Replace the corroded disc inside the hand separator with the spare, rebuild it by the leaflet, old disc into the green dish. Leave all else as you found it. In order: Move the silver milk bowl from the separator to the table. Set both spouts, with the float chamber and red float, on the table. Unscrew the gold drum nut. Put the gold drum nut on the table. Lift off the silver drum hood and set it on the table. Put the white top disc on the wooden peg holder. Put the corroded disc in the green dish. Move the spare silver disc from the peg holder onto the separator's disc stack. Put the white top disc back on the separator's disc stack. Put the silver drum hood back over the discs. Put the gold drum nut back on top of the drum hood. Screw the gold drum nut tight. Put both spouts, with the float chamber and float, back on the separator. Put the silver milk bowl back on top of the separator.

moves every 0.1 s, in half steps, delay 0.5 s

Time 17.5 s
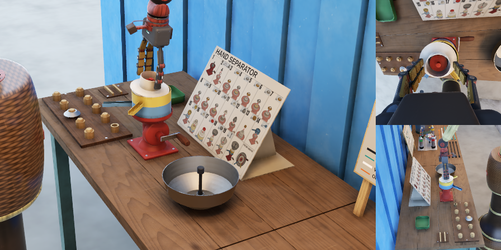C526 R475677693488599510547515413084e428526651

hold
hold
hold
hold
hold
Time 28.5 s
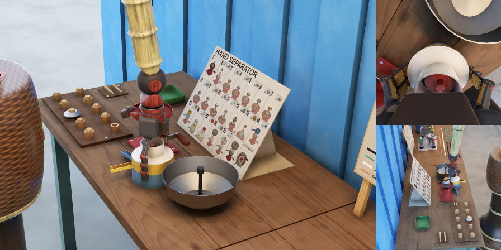C526 R478731647500600500472500404123e452560639

R498484499
R498468499
R499442497
R499420497
R501396498
R499386502500502500500
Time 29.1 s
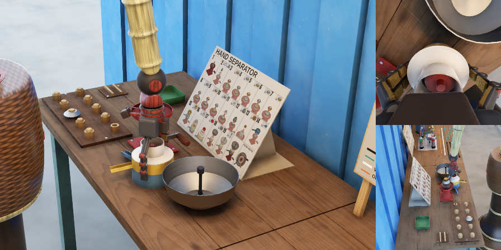C526 R478731647500600500472500404132e452560639

R498382508500508500500
R498386517499520502460
R498390535499548502460
R495400551499578502460
R495416564499594502500
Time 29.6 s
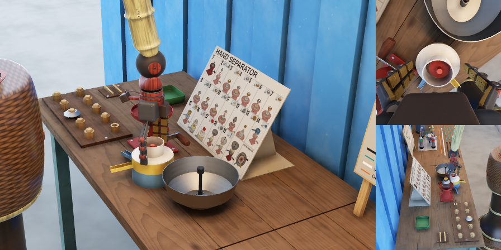C526 R478709647501600500472500404132e443541636

R492434570501598503460
R495454573502600501460
R493470577502602501460
R493484586500604500460
R493490595500602500460
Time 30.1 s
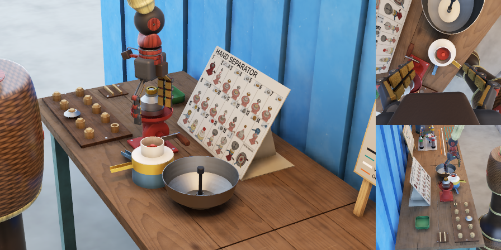C526 R478685655501600499436500423123e428523637

R491494596502592501463
R493494588503576499500
R493494564503552499500
R495494538502530501500
R497494514502512501500
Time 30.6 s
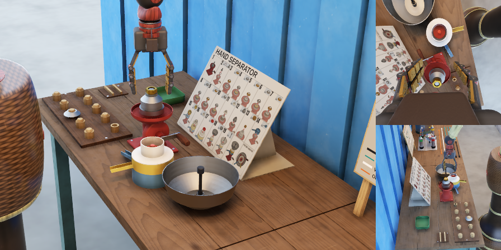C526 R476676679500600499401500512073e424522648

hold
hold
R499498497
hold
hold
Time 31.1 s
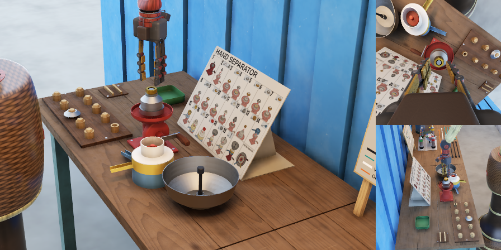C526 R475675694500600499415500552046e423524655

R501498498
hold
hold
hold
R498508495
R498518495500498500500
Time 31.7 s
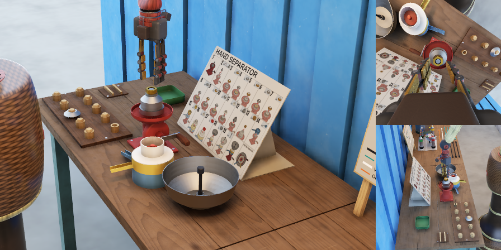C526 R475676694500600500414500552046e423524655

R498528495
R499528497
R497526496
R497520496
R497512496
R499502497
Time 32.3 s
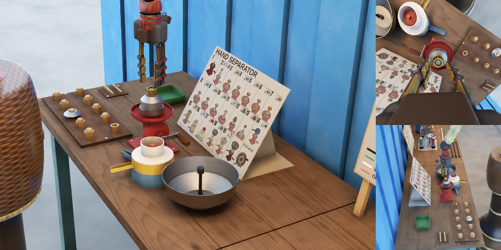C526 R476680694499600500414500551046e425527656

hold
R499496497501500498475
R499496497
hold
hold
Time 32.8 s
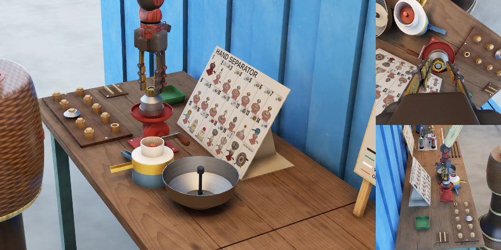C526 R475685694499600500414500551046e427530658

hold
hold
hold
hold
hold
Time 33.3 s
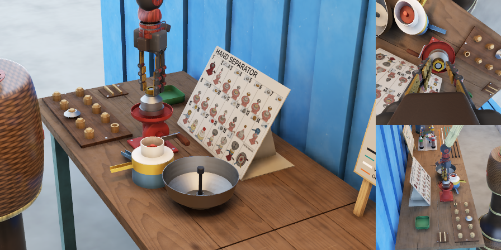C526 R475685694500600500414500551032e426530657

hold
hold
hold
hold
hold
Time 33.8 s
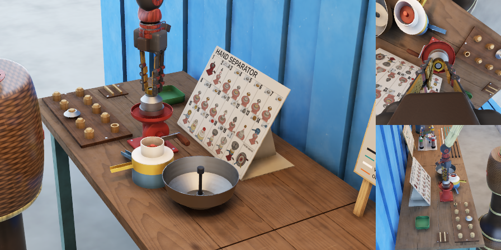C526 R475685694500600500414500551031e426530657

R499496497
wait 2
R499494497500476500500
R499494497500448500500
R499494497500420500500
R499494497502402501500
R499494497501392503500
R499494497499390502500
R499494497499390502500
R497494496499390502500
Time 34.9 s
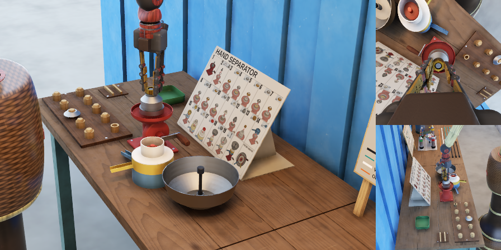C526 R475685694500600500402500521031e426529657

R497494496499390502500
R497494496499390502500
R497494496499390502500
R497494496499390502500
R497494496499390502500
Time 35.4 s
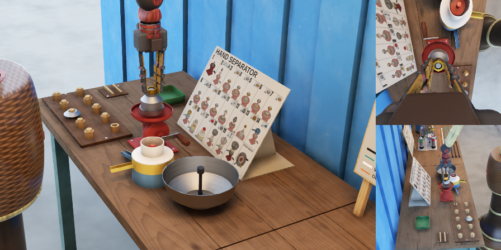C526 R476684694501600500421501439031e426529657

R497494496499390502500
R495494496499390502500
R495494496499390502500
R496494494499390502500
R496494494499390502500
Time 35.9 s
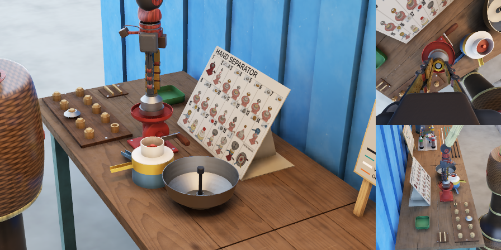C526 R476684694501600501516500401031e426529657

R496494494497390501500
R496494494497390501500
R498494495499390502500
R498496495499390502500
R498496495500388500500
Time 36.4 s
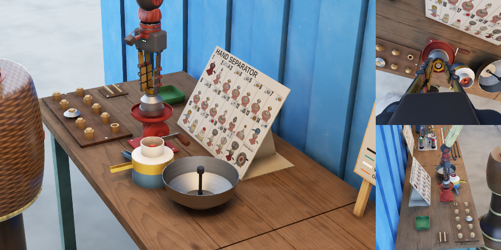C526 R476684694500600501591500459031e426529657

R498496495500390500500
R498496495500390500500
R498496495500390500500
R498496495500390500500
R500496496500392500500
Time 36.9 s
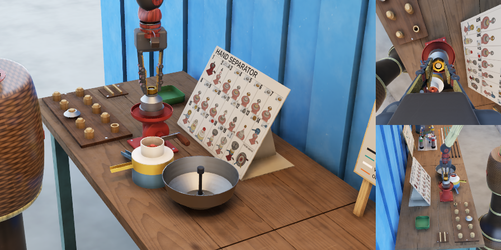C526 R475684694500600501590500544031e426529657

R500496496500408500500
R500496496500432500512
R500496496500462500500
hold
hold
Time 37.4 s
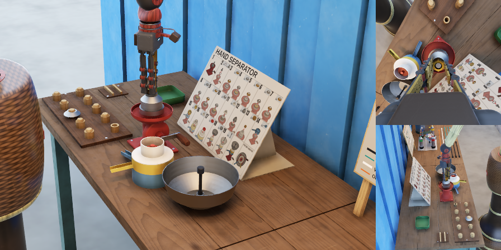C526 R475684694500600500504500600031e426529657

hold
hold
R499496497500504500500
R499496497500524500500
R499496497500550500500
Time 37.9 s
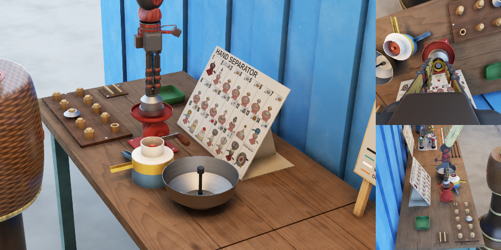C526 R475684694500600500472500596035e426529657

R499498497500580500500
R499498497500600500500
R499498497500610500500
R499496497500612500500
R499496497498612499500
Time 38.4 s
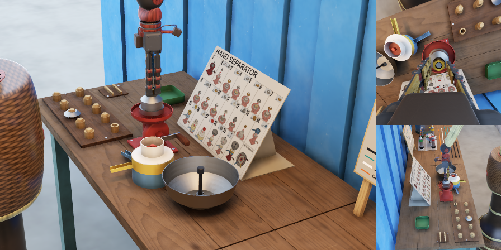C526 R476684694500600500483500599043e426529657

R499496497498612499500
R499496497500612500500
R499496497501612498500
R499496497500612500500
R497498496500612500500
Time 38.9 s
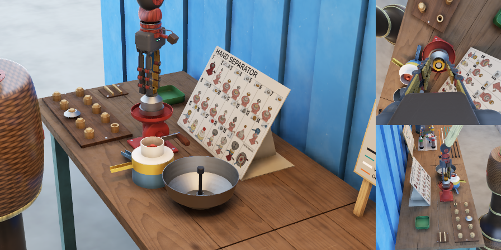C526 R476684694500600500567500574043e426529657

R499498497500612500500
R499498497500612500500
R499496497500612500500
R497496496500612500500
R497496496500612500500
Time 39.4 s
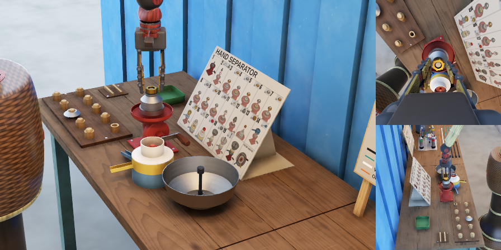C526 R475684694500600500599500484043e426529657

R499496497500612500500
R499496497500612500500
R499496497498612499500
R499498497498612499500
R499498497500612500500
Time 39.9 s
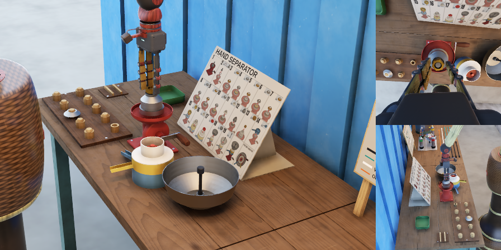C526 R475684694500600500540500408043e426529657

R499496497501612498500
R499496497501612498500
R499496497500612500500
R499496497500608500500
R499496497500592500500
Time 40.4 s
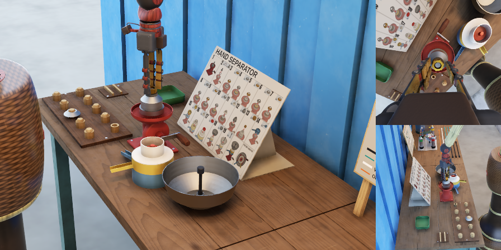C526 R475684694500600499444499417043e426530657

R498496499500570500500
R499498497500540500500
R499496497
hold
R499496497501498498478
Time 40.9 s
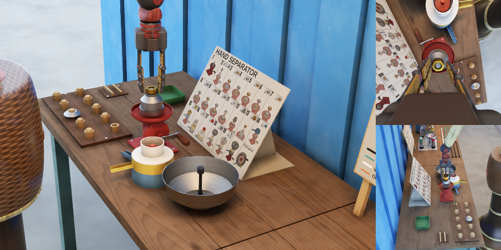C526 R476684694500600500400500507043e426530657

hold
R499498497500500500500
hold
R499496497
hold
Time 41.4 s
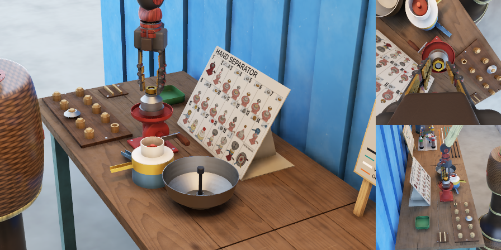C526 R475684694500600500403500524043e426529657

hold
hold
hold
hold
hold
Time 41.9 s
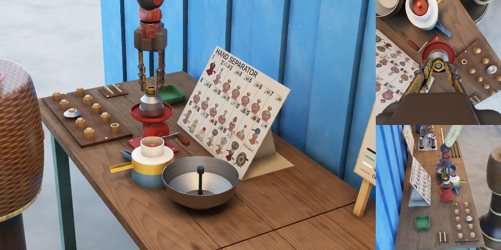C526 R475684694500600500403500524031e426530657

hold
R499496497500476500500
R499496497500448500500
R499496497500418500500
R499496497502400501500
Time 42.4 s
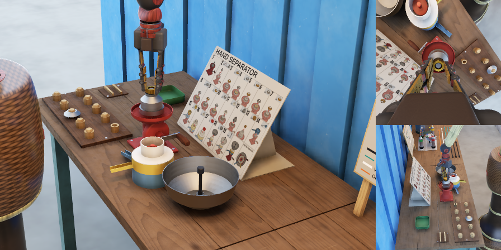C526 R475684694500600500403500524031e426530657

R499496497502390501500
R497496496502388501500
R497496496502388501500
R497496496501388503500
R497496496501388503500
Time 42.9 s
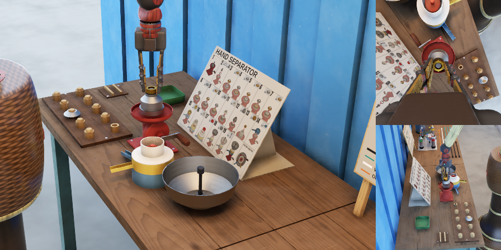C526 R476684694500600500402500482031e426530657

R495496496501388503500
R495496496499388502500
R495496496499388502500
R495496496499388502500
R496496494499388502500
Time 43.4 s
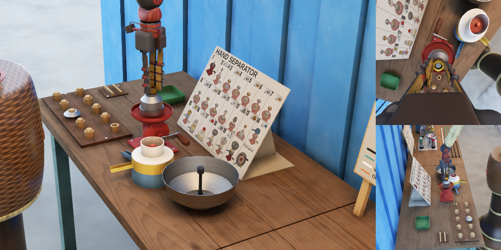C526 R476684694501600500462500408031e426529657

R496496494499388502500
R496496494499388502500
R496496494499388502500
R496496494499388502500
R496496494499388502500
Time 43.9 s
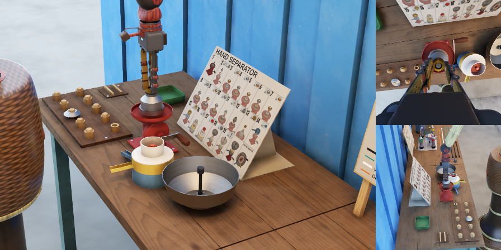C526 R476684694501600500557500418031e426529657

R499496493497388501500
R499496493497388501500
R499496493497388501500
R499496493497388501500
R501496494499388502500
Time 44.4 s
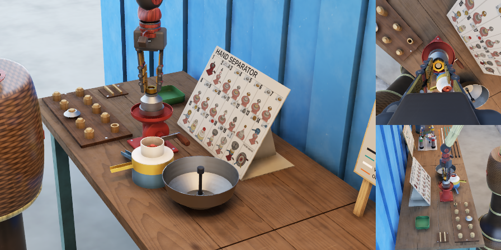C526 R475684694500600501599499513031e426529657

R501496494500388500500
R501496494498390499500
R500496496498408499500
R500496496500430500512
R500496496500460500500
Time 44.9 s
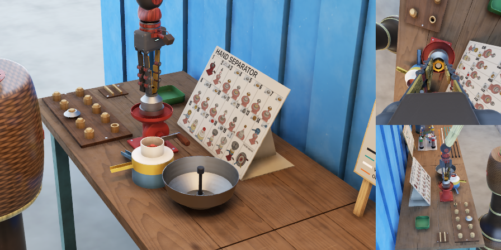C526 R475684694500600501543499590031e426529656

hold
hold
hold
hold
hold
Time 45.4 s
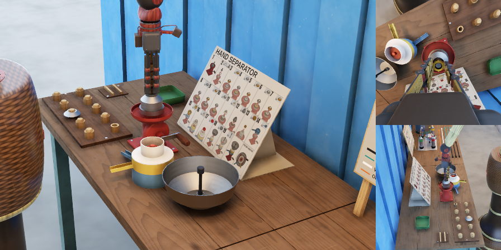C526 R475684694500600501474499597031e426529657

hold
R499496497500504500500
R499496497500524500500
R499496497500550500500
R499498497500580500500
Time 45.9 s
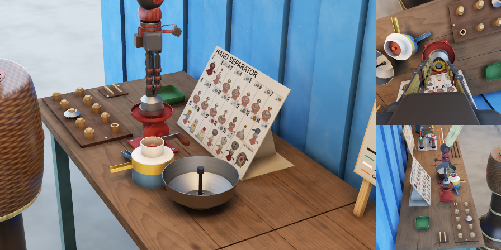C526 R475684694500600500472500596043e426529657

R499498497498600499500
R499496497498610499500
R499496497501612498500
R499496497501612498500
R499498497500612500500
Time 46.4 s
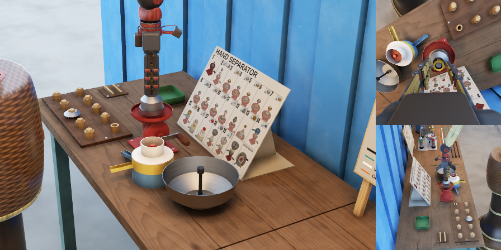C526 R475684694500600500504500600043e426529657

R501496498500612500500
R499496497500612500500
R499496497500612500500
R499496497500612500500
R499496497500612500500
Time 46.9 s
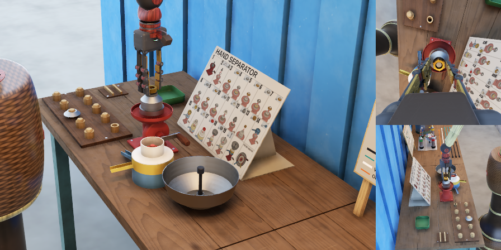C526 R475684694500600500586500551043e426529657

R499496497500612500500
R499498497500612500500
R499498497498612499500
R499496497498612499500
R499496497500612500500
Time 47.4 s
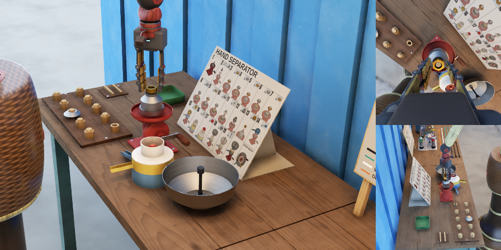C526 R475684694500600500585500447043e426529657

R497496496500612500500
R497496496500612500500
R499496497501612498500
R499498497501612498500
R499498497500612500500
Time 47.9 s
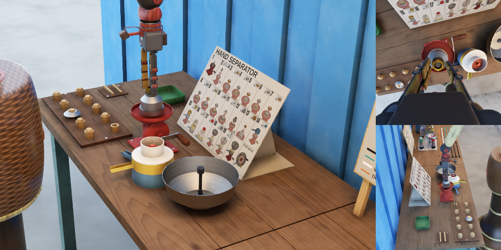C526 R476684694500600500501500400043e426529657

R499496497500612500500
R499496497500612500500
R499496497500608500500
R499496497500592500500
R499496497500570500500
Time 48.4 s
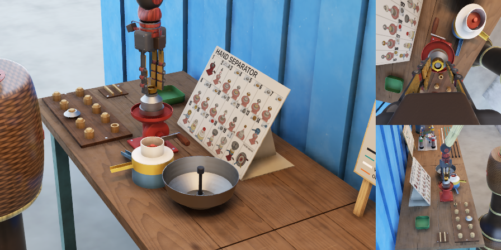C526 R475684694500600500422500437043e426529657

R497496496500538500500
R499496497500514500500
hold
R499498497501500498478
hold
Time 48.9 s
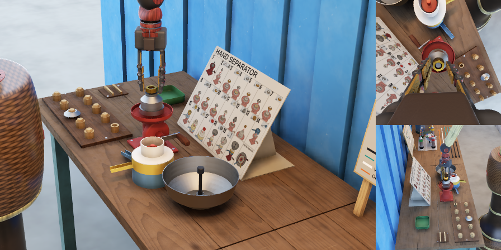C526 R475684694499600500402499518043e426529657

hold
hold
hold
hold
hold
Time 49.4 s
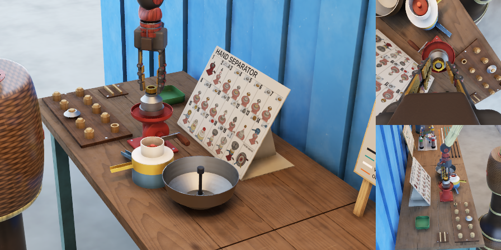C526 R475684694500600500403500524043e426529657

hold
hold
hold
hold
hold
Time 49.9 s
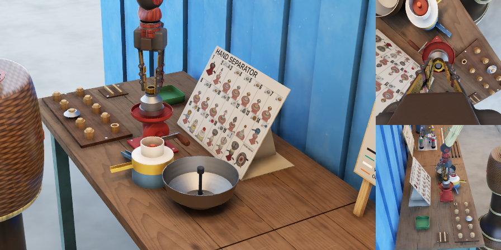C526 R475684694500600500403500524031e426529657

R498496499500476500500
R498496499500448500500
R498496499500418500500
R498496499500400500500
R498496499500390500500
R498496499500386500500
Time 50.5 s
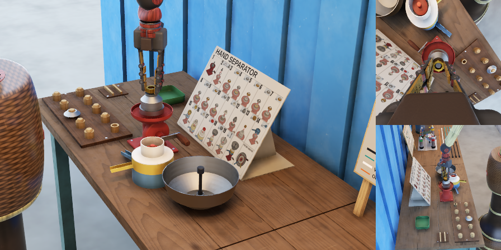C526 R475684694500600500402500519031e426529657

R496496498500386500500
R496496498500386500500
R496496498499386502500
R495496497499386502500
R495496496500386500500
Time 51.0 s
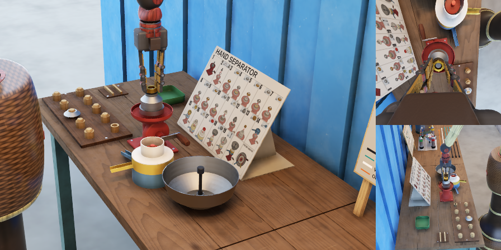C526 R476684694500600500416500446031e426529657

R495496496499386502500
R495496496499388502500
R495496496499388502500
R496496494499386502500
R496496494499386502500
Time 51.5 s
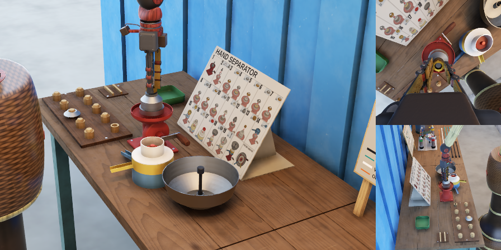C526 R476684694501600500500500400031e425529657

R496496494499386502500
R496496494499386502500
R497496492499386502500
R497496492499388502500
R499496493499388502500
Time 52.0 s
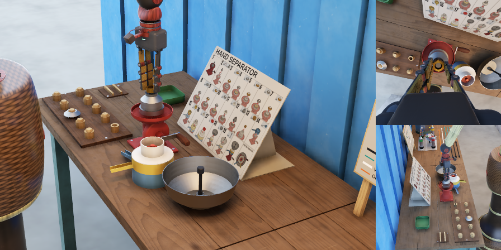C526 R476683694501600500589500455031e425529657

R499496493499386502500
R499496493499386502500
R501496494499386502500
R501496494498386499500
R501496494498390499500
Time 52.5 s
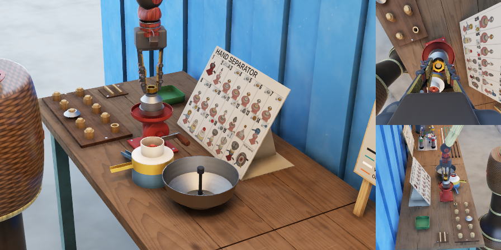C526 R475683694500600501591499541031e425529656

R501496494498408499500
R500496496500430500512
R502496496500460500500
R502496496498484499500
hold
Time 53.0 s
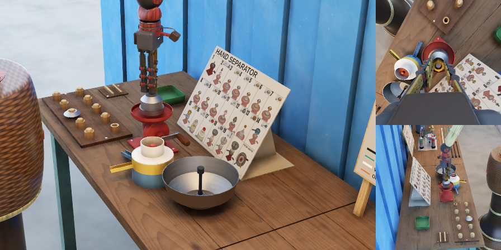C526 R475683694500600501514499599031e425529656

hold
hold
R497496496500504500500
R497496496500524500500
R497498496500552500500
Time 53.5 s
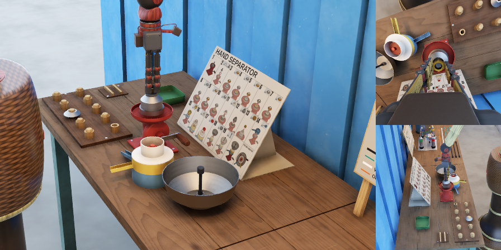C526 R476683694500600500472500596035e426529657

R499498497500582500500
R499496497500604500500
R499496497501614498500
R499496497501616498500
R499496497500616500500
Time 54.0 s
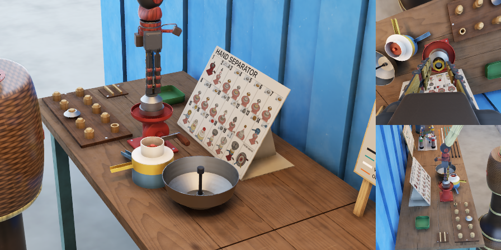C526 R475683694500600500483500599043e425529657

R501496498500616500500
R499498497500616500500
R499498497498616499500
R499496497498616499500
R499496497500616500500
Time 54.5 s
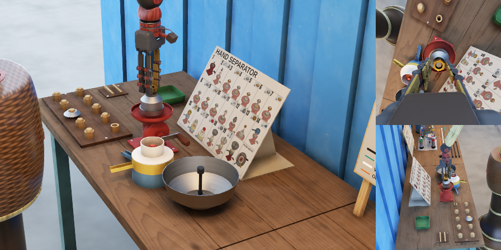C526 R475683694500600500570500572043e425529656

R499496497500616500500
R499496497500618500500
R499496497500616500500
R497498496500616500500
R497498496500616500500
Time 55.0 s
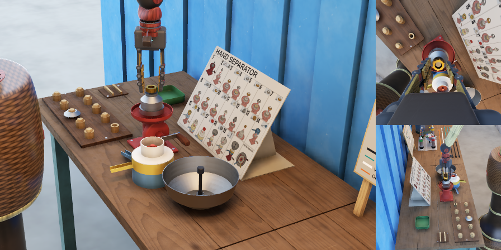C526 R475683694500600500597500477043e425529657

R499496497500616500500
R499496497498616499500
R499496497498614499500
R499496497501596498500
R499496497501572498500
